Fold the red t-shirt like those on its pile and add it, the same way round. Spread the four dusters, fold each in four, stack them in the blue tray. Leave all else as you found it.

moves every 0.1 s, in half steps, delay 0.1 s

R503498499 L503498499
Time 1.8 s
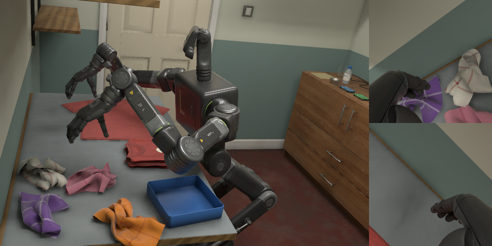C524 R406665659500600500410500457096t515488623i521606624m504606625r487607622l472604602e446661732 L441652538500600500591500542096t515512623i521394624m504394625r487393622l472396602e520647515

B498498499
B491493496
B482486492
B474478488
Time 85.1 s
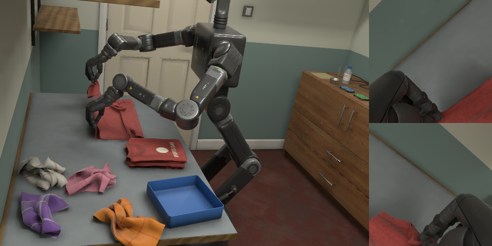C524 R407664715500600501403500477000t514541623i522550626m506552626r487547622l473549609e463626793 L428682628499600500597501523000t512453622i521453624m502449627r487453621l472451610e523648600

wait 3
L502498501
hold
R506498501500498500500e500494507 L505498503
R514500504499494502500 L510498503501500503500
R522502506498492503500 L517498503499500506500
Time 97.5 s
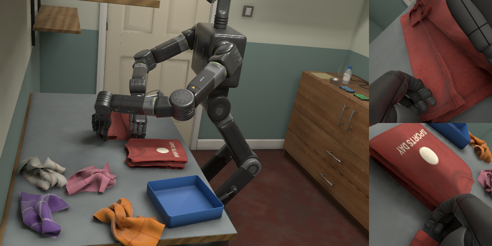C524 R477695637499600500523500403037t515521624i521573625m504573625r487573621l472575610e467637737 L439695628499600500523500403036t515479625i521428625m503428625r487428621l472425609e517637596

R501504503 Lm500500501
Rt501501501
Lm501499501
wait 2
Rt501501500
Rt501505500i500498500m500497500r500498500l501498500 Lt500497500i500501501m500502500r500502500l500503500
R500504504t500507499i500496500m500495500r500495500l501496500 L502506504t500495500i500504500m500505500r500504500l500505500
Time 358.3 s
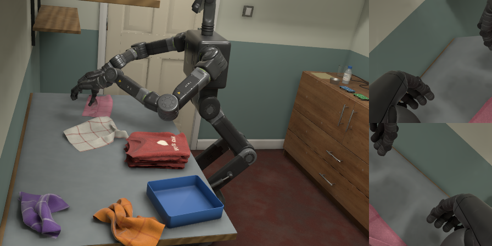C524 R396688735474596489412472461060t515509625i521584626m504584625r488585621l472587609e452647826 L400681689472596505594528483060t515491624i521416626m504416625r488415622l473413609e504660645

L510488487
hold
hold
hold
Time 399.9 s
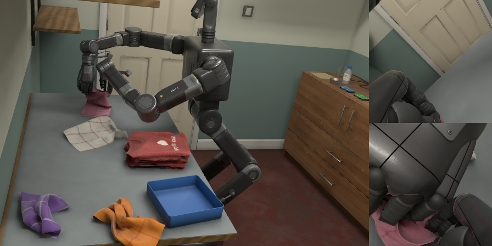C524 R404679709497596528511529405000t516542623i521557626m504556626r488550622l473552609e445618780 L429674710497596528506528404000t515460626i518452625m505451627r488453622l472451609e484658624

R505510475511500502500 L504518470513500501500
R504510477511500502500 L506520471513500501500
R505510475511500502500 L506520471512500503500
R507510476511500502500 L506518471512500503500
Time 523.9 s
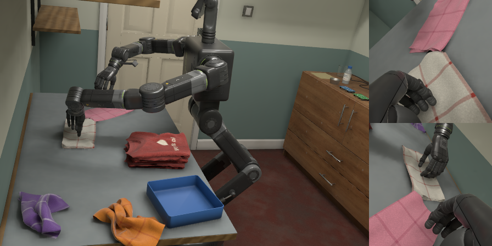C524 R425678709494599484464483408038t515520624i521573625m504573626r488573622l473575609e463634811 L410696633499600501522502402038t515480624i521427626m504427625r488426622l472424610e487634600

L503504499t501486498i500508499m500503500
L503504499t501485497i500508498r500503500
Lt501482496i500509498m500505499r500503500l501503500
L502504501t501490498i500506499r500504500l501504500
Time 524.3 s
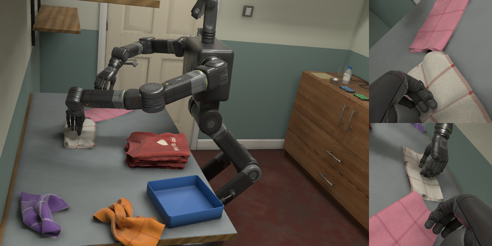C524 R425678708494599484464483408038t515520624i521573625m504573626r488573622l473575609e463634811 L410696633500600502522502402018t516466622i521435624m504431624r488433622l472430610e487635600

Lt500499500i500503500m500503500r500504500
Lt499505502r500504500l500504500
L502504497t499506502i500500501m500501501
L502506497t499505502i500499501r500502500l500503500
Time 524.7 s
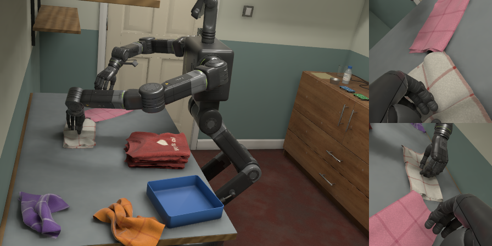C524 R425678709494599484464483408038t515520624i521573625m504573626r488573622l473575609e463634811 L410696633499600502522502402015t516465622i521437624m504433624r488438622l473435610e487635600

Lt500505502r500502500
Ll500502500
Ll500500499
Lt500506501i500497500m500499500r500497500l500497500
L504506498t499509502i500495501m500498501r500493500l500492500
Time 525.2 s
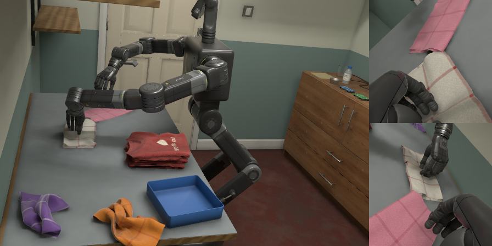C524 R425678709494599484464483408038t515520624i521573625m504573626r488573622l473575609e463634811 L410696633499600502522502402016t516466623i521437625m504434625r488439622l473437609e487635600

Li500494501r500492500l500492500
Lt499511502i500494501m500497501
Lt499511502i500494501
L505506496t499512502
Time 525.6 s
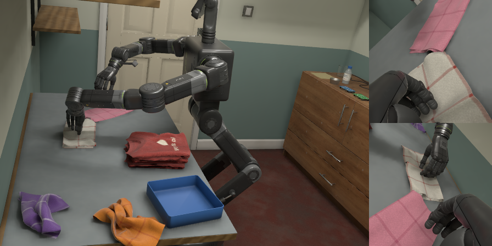C524 R425678709494599484464483408038t515520624i521573625m504573626r488573622l473575609e463634811 L410696633499600502522502402022t515469624i521432625m504432625r488431622l473429609e487635600

Lt500512502m500497501
L503506495t500510501i500499500m500500501r500501500l500501500
Lt500510501m500501500
Lt500502501r500504500l500505500
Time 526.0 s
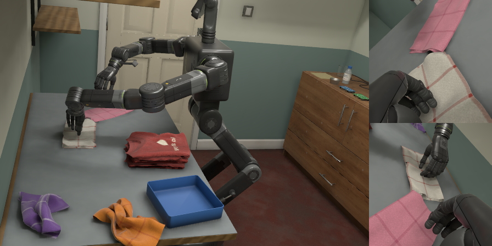C524 R425678709494599484464483408038t515520624i521573625m504573626r488573622l473575609e463634811 L410696633499600502522502402028t515474624i521431625m504431626r488432622l473429609e487635600

L505504496t501491498i500505499m500502499r500505500l500505500
Lt501483496i500509498m500504498
L504506498t502479493i500511497m500506498
Lt502484495r500501500l500501500
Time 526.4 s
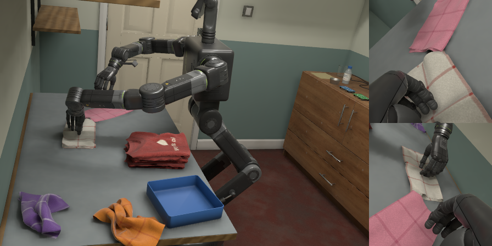C524 R425678708494599484464483408038t515520624i521573625m504573626r488573622l473575609e463634811 L410696633499600502522502402009t516460621i521437624m504435624r488436622l472434609e488635600

Li500506498m500504499r500502500l500502500
Li500504500m500503500
L502504497t500498500r500502500l500502500
Lt500500501i500503500r500502500l500502500
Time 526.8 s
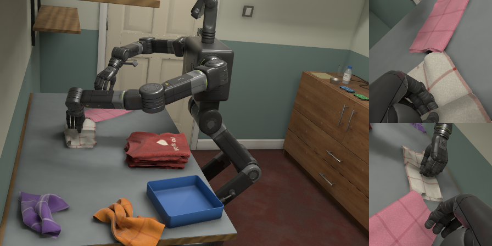C524 R425678709494599484464483408038t515520624i521573625m504573626r488573622l473575609e463634811 L410696633499600502522502402000t517454619i521440624m504439623r488438622l472436609e487635600

L504506498t499503502i500502500m500500501r500503500l500503500
Lt499503502m500500501l500503500
Lt499505502i500501500r500502500
Lt500499500i500502500m500501500r500502500l500502500
Lt500499500
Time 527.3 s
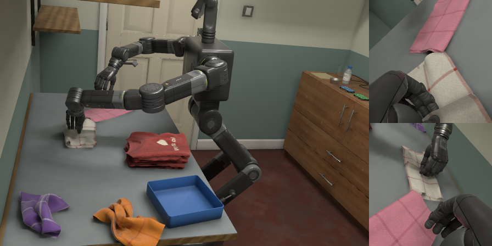C524 R425678709494599484464483408038t515520624i521573625m504573626r488573622l473575609e463634811 L410696633499600502522502402003t516458622i521441624m504440624r488442622l472440609e487635600

Lt501493497i499505499m500502500
Lt501489496i499507498m500503499r500501500
Li499507498m500504499l500501500
Lt501490496i500508498
L502506497t501490496r500501500l500501500
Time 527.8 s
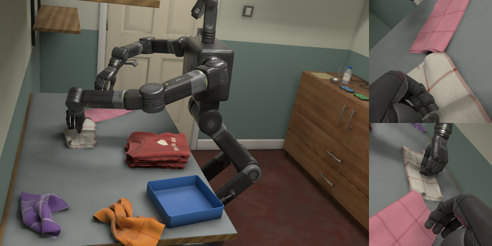C524 R425678709494599484464483408038t515520624i521573625m504573626r488573622l473575609e463634811 L410696633499600502522502402000t516455621i521441624m504442624r488443622l472441609e487635600

Lt501489495i500509497l500501500
Lm500503499r500502500
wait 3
Li499509497l500501500
Lt501491497i499508498m500502500r500499500l501500500
L503506495t501500500i500504499m500499501r500497500l500497500
Lt500512502i500497500m500494501r500492500l500492500
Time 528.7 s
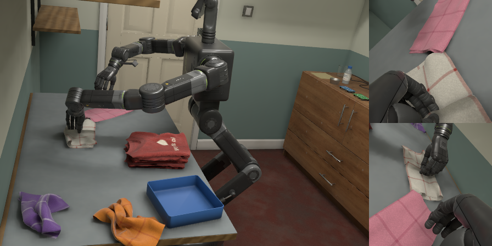C524 R425678709494599484464483408038t515520624i521573625m504573626r488573622l473575609e463634811 L410696633499600502522502402000t516455621i521441625m504443624r488444622l473442609e487635600

L504508493t499515503i500495501m500493501r500491500l500492500
Lt499515503i500494501m500493501l500494500
L504506493t499513502i500492501m500492501r500495500l500495500
Lt499514502i500491501m500492501r500496500l500495500
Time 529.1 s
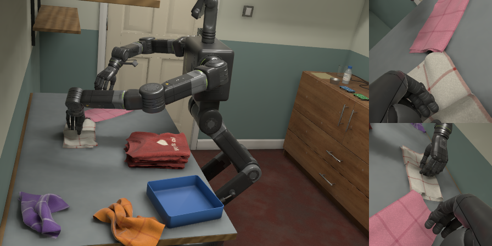C524 R425678709494599484464483408038t515520624i521573625m504573626r488573622l473575609e463634811 L410696632499600502522502402012t515465623i521439625m504437625r488435622l472434609e487635600

L503508495t499516502i500489501m500491501r500496500l500495500
L506508494t500517502i500491501m500493501r500496500l500496500
Lt500518501i500490500m500492500r500496500l500496500
L504508493t500519501i500491500m500493500r500495500l500495500
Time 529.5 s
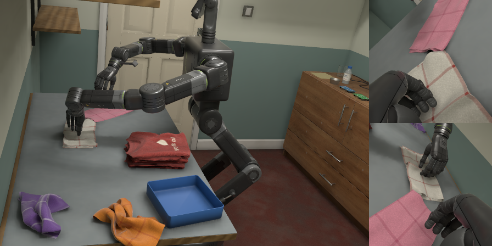C524 R425678709494599484464483408038t515520624i521573625m504573626r488573622l473575609e463634811 L410696632499600502522502402032t515475624i521427625m504427625r488430622l472428609e488635600

L505508491t500518500i500493500m500494500
Lt500518500i500493500m500494500r500495500l500495500
Lt500517500i500497500
L505508491t501516500i500496500m501494500r500495500l500496500
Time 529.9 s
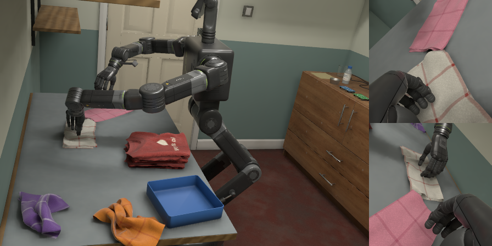C524 R425678709494599484464483408038t515520624i521573625m504573626r488573622l473575609e463634811 L410696632499600502522502402048t515484623i521420625m504422625r488425622l472423609e488635600

L505506491t501509501i500498500m500497500r500499500l500499500
L505504491t501494500i500504500m500502500r500502500l500502500
Lt501482499i500510500m500507500
L506504494t502476496i500513498m500508499
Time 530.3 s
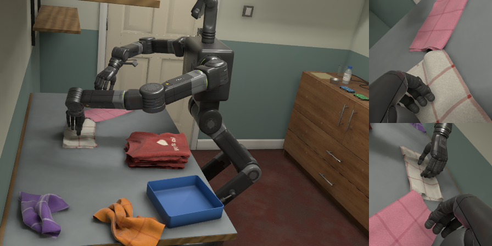C524 R425678709494599484464483408038t515520624i521573625m504573626r488573622l473575609e463634811 L411696631499600501522501402048t515484624i521422625m504421625r488424622l472423609e488635599

Lm500507499r500502500l500502500
L503502499t501491499i500508499m500506500r500505500l500505500
Lt499502501i500504500r500506500l500506500
Lt499506503r500506500l501506500
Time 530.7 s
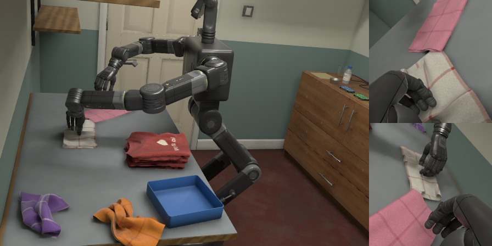C524 R425678709494599484464483408038t515520624i521573625m504573626r488573622l473575609e463634811 L411696631499600502522502402022t516466622i521431624m504428625r488429622l472427609e488635599

Li500500501m500503501r500505500l501505500
Lt500504501r500504500
Lm500503500r500503500l500503500
R503498499t500498500i500503500m500503500r500503500l500503500 L504500498t500503501r500503500l500503500
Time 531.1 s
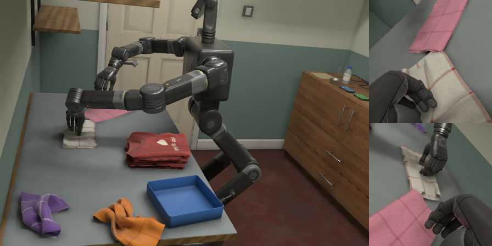C524 R425678709494599484464483408038t515520624i521573625m504573626r488573622l473575609e463634811 L411696631499600502522502402026t516471623i521432625m504429625r488434622l473432609e488635599

R506498501t500495500i500505500m500505500r500506500l500506500 L504486498t500503501
R510498503r500505500l500505500 L504470498
R514498508500502500500 L503464499502496501500m500501500
R517498510500506500500 L504474498505492503500t500507500i500495500m500495500r500492500l500490500
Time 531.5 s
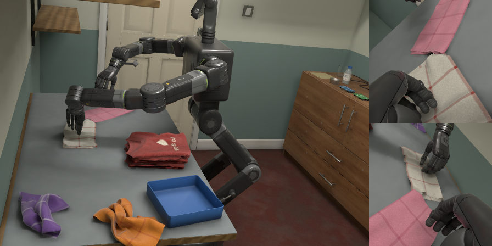C524 R426678709494599484463483408047t515516624i521578625m503578626r488579622l473581610e464633812 L411691630499600502523502403027t515474624i521431625m504431625r488436622l473434609e489633597

R522502513500510500500 L507486488508486502500t500511500i500490500m500490500r500485500l500488500
R525504517500512500500 L512492477510482503500l500488500
R528506519500514500500 L516496465511480504500l500493500
R532506521500514500500 L519496460513478505500l500496500
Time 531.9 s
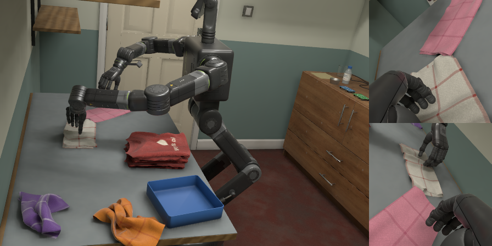C524 R431679713492599485456483412048t515515624i521578625m503578626r488579622l473581610e468634816 L412690626496600508534509406047t515484624i521422625m504422625r488422622l473421609e495634591

R534508525500516500500 L521498457513478505500
R535510528500516500500 L520498458513478505500e548504466
R534510529500514500500 L516498465511478504500
R531510530500514500500 L514500473509482505500
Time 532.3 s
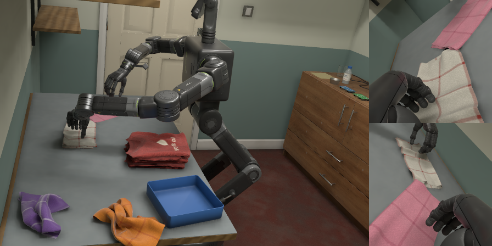C524 R437680717491598485448483417048t515515624i521578625m503578626r488579622l473581610e473634820 L416690619492598515546517413048t515484624i521421625m504422625r488421622l473419609e503635586

R527510532500514500500 L511506481505490503500
R526512534500512500500 L508514486
R522510534500510500500 L505516491
R519510530500510500500 L505518496
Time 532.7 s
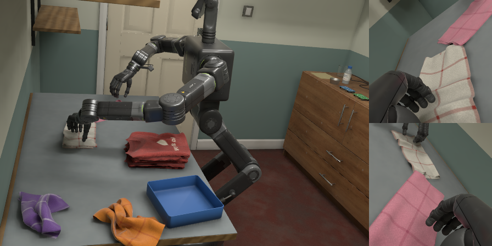C524 R443683725489598486440482422048t515515624i521578625m503578626r488579622l473581609e481632827 L417692615489598518551521417048t515485624i521421625m504422625r488421622l473419609e508637583

R512504519 L504510498
R507502509
hold
hold
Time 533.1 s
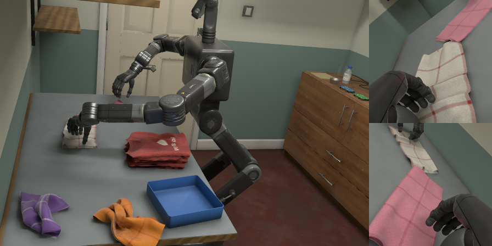C524 R444684727489598486438482424048t515515624i521578625m503578626r488579622l473581609e483631828 L417694615489598518551521417048t515484624i521421625m504422625r488421622l473419609e508638583

hold
hold
R503498499
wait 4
L502500501
hold
L502502501
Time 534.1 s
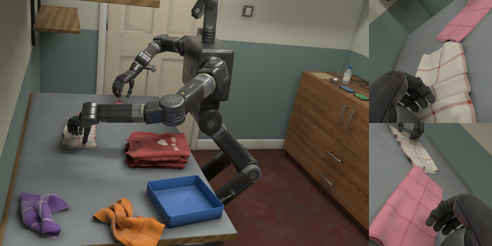C524 R444684727489598486438483424048t515515624i521578625m503578626r488579622l473581609e483631828 L417694615489598518551521417048t515484624i521421625m504422625r488421622l473419609e508638583

hold
hold
Lt499500500
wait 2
L498502499
L495500497t500501501
L494500494
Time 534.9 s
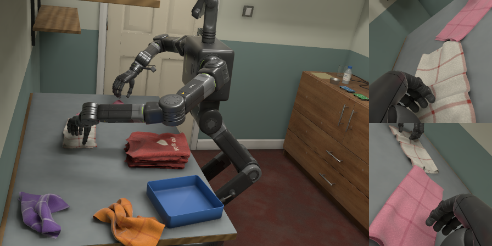C524 R444684727489598486438482424048t515515624i521578625m503578626r488579622l473581609e483631828 L417694615489598518551521417048t516484624i521421625m504422625r488421622l473419609e507638583

L493500491
L492502490t498501500
L492500490t497502500
L492500490
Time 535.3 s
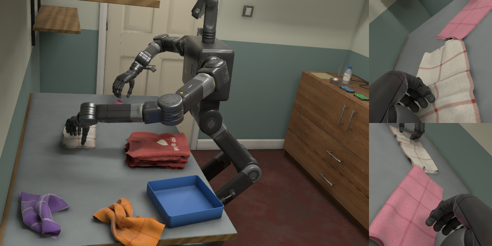C524 R444684727489598486438482424048t515515624i521578625m503578626r488579622l473581609e483631828 L416694614489598518551521417047t517483625i521421625m504422625r488421622l473419609e506638584

L492500490t496503500
L495500492
Lt497503500
R501498498 Lt497503500
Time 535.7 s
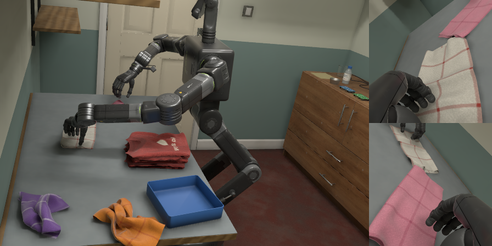C524 R444684727489598486438482424048t515515624i521578625m503578626r488579622l473581609e483631828 L414694612489598518551521417048t514484625i521421625m504422625r488421622l473419609e505638585

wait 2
Lt498503499
hold
Lt499504499
Lt499503500
L500500500t500501500i500501500m500501500r500502500l500501500
R506500497499498502500 L500498500t501496501i500505500m500505500r500505500l500504500
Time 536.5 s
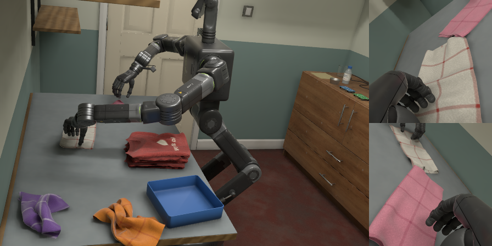C524 R444684727489598486438482424048t515515624i521578625m503578626r488579622l473581609e483632828 L414694612489598518551521417049t514485624i521422625m504422625r488422622l473419609e504638585

R513502494496496502500 L501496498t501495501
R519504491495494504500 L502492501l500504500
R523504488495494504500 L502490501i500501500m499500500r500504500l500505500
R523504488492494505500 L502488501t501492499i500504500m500502500r500505500l500506500
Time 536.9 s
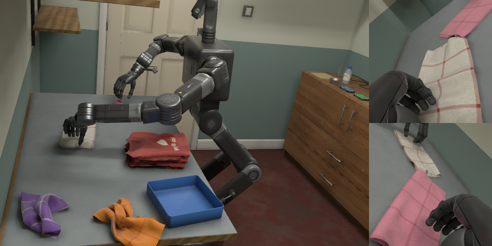C524 R447685725487598484440479422048t515515624i521578625m503578626r488579622l473581609e484632828 L414693612489598518551521417040t515481625i521426625m504426625r488426622l473424609e504638585

R523506488492492505500 L502490501t500499500i500501500m500500501r500501500l500501500
R523506488492492505500 L502490501r500497500l500497500
R524506486491490507500 L502490501
R522508487491490507500 L500488500i500499500m500500499
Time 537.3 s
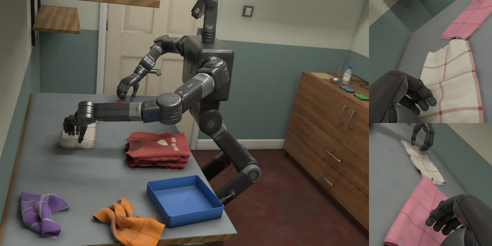C524 R451686722485596477446472420048t515515624i521578625m503578626r488579622l473581609e486634829 L414691612489598518551521417038t515479624i521427625m504426626r488427622l472425609e505637585

R521510489491492507500 L500490500
R516510489490492506500 L502490501
R513508489490490506500 L502492501
R511508490 L502492497500504500500
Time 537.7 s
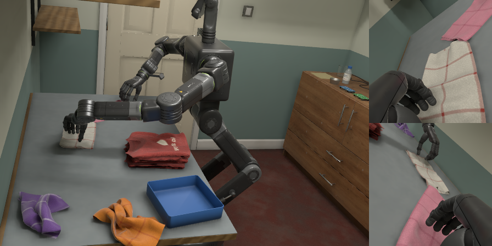C524 R455688719482594470453465419048t515515624i521578625m503578626r488579622l473581609e487636829 L414690612489598518551521417038t515480625i521427625m504427625r488426622l472424609e505637584

R511508490 L503492490498508499500
R509510489 L506492482498510499500
R507510492 L507494476498510499500
R506508494 L509494473498510499500
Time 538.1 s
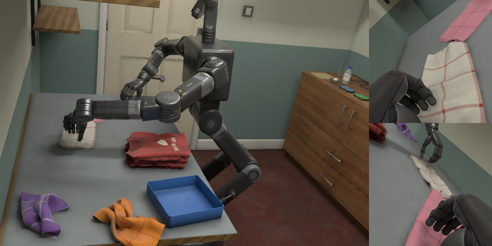C524 R456691717482593469454464419048t515515624i521578625m503578626r488579622l473581609e487639828 L415689609491598517546520413038t515480625i521427625m504427625r488426622l472424609e503636586

R506508494 L509494473497510498500
R505508496e493502496 L509496473497510498500
R504506498e495500497 L509496477498508499500
L506496485
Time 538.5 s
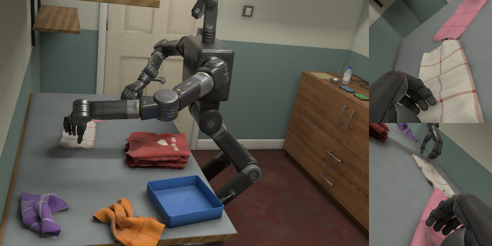C524 R457692716482593469454464419048t515515624i521578625m503578626r488579622l473581609e486640827 L416688604493598516541518410038t515480625i521427625m504427625r488426622l472424609e501635587

R503500499
R502500501
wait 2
R501498498
R499500497500498500500
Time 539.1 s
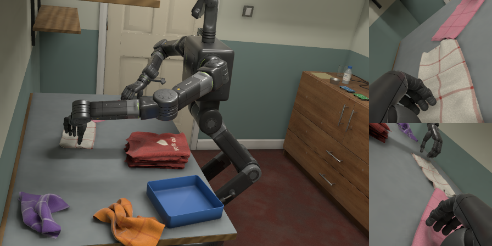C524 R457693716482593469454464419048t515515624i521578625m503578626r488579622l473581609e486640827 L417688603493598516540518410038t515480625i521427625m504427625r488426622l472424609e501635587

R499500497 L503498499
R499500497
R500500496
R499500495
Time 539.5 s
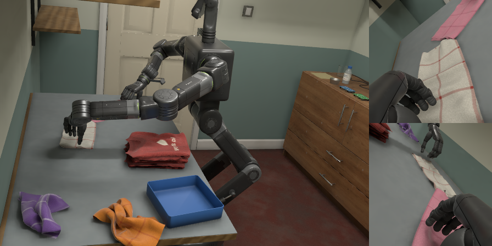C524 R456693715482593469454464418048t515515624i521578625m503578626r488579622l473581609e485640827 L417688603493598516540518410038t515480625i521427625m504427625r488426622l472424609e501635587

R498500492
R496500491
R497498494
R496496495t500501501
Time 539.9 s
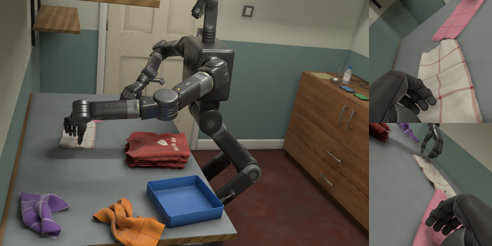C524 R456693714483593469454464418049t515514624i521578625m503578626r488579622l473581609e484641825 L417688603493598516540518410038t515480625i521427625m504427625r488426622l472424609e501635587

R496496495
R497494494t500501500
R498494496
R498492496
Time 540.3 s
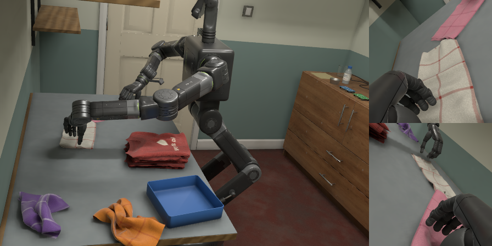C524 R455692713483593469454464418048t515515625i521578625m503578626r488579622l473581609e483642825 L417688603493598516540518410038t515480625i521427625m504427625r488426622l472424609e501635587

R496492495
R498492496
R499494497
hold
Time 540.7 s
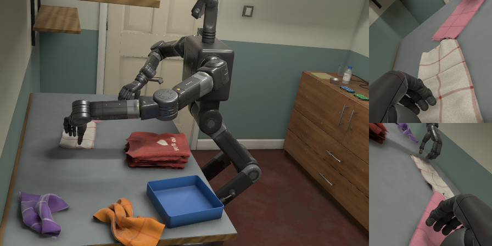C524 R454691712483593469454464418047t515516624i521578625m503578626r488579622l473581609e482642824 L417688603493598516540518410038t515480625i521427625m504427625r488426622l472424609e501635587

hold
hold
R500496500
R498492496
R496490495
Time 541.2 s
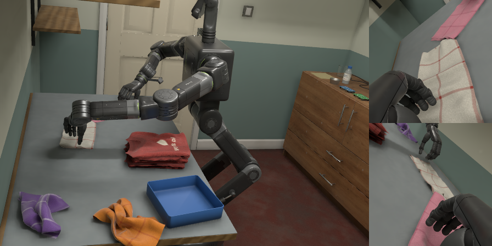C524 R453691711482593469454464419047t515516624i521578625m503578626r488579622l473581609e481642824 L417688603493598516540518410038t515480625i521427625m504427625r488426622l472424609e501635587

R496490495
R498494496
R496498495
R496500495
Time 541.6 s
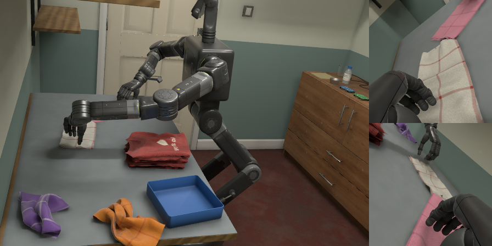C524 R452690711483593469454464418047t515516624i521578625m503578626r488579622l473581609e480642823 L417688603493598516540518410038t515480625i521427625m504427625r488426622l472424609e501635587

R496500495
R497500498
R497504498
R498506499
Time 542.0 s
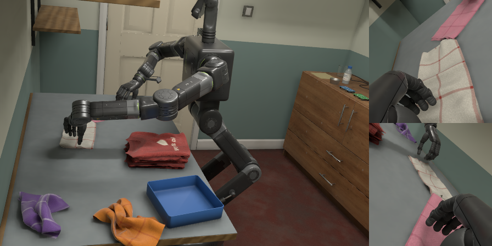C524 R451690710483593469454464418047t515516624i521578625m503578626r488579622l473581609e479643822 L417688603493598516540518410038t515480625i521427625m504427625r488426622l472424609e501635587

R498506499
hold
Rt500499500
R502498501
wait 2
R500500507
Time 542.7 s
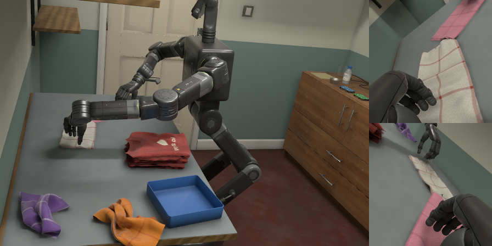C524 R451691709483593469454464418047t515516624i521578625m503578626r488579622l473581609e479643822 L417688603493598516540518410038t515480625i521427625m504427625r488426622l472424609e501635587

R498500511
R499502513
R499502513
R496502514500502500500
